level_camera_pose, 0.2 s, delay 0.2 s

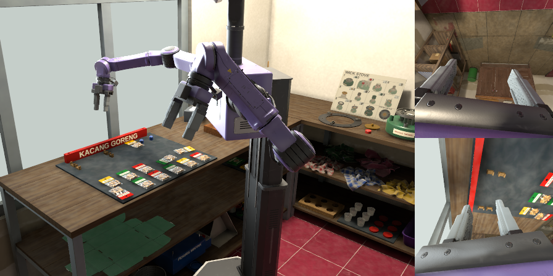R -523 617 1918, -10 96 -25, 94 1 -33, 43. L -73 375 997, -41 87 -29, 58 0 -81, 94. Base. Camera 1621, 1 37 93, 100 -1 0
R369654730490596475594501467043 L482594499459587471558500419094 B500500500

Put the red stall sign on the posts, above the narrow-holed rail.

R373682740480594474579500439043
